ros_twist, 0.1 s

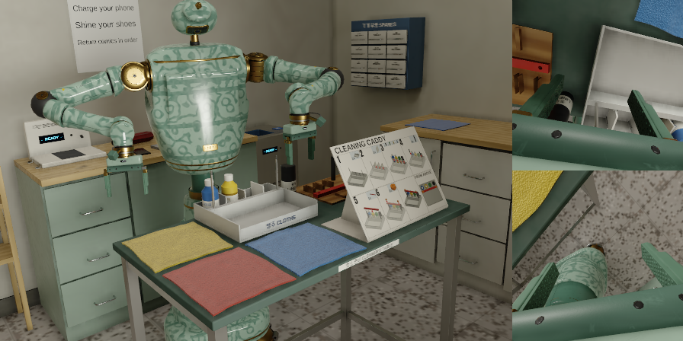R 273 -333 114, 16 -4 -99, -29 -96 -1, 110. L 448 228 190, 1 0 -100, 26 -97 1, 85. Base. Camera 1879 -486 610, -90 35 -27, 37 93 -5

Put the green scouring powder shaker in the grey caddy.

right_twist: {linear: {x: 0.000, y: 0.000, z: 0.000}, angular: {x: 0.00, y: 0.00, z: 0.00}}
right_gripper: {position: 0.110}
left_twist: {linear: {x: 0.003, y: 0.198, z: -0.015}, angular: {x: 0.00, y: 0.00, z: 0.00}}
left_gripper: {position: 0.085}
cmd_vel: {linear: {x: 0.000, y: 0.000}, angular: {z: 0.00}}
